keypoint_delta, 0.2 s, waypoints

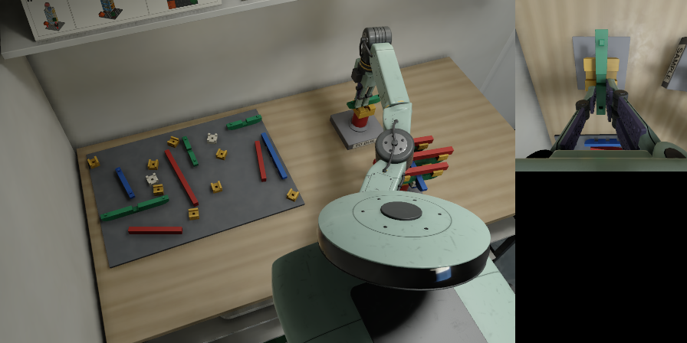R 353 1086 1071, 0 100 0, 33 0 -94, 15. Base. Camera 1250, 1 81 58, 100 -1 0

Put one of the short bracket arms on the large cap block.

R500510500505500486495500514 B499500500
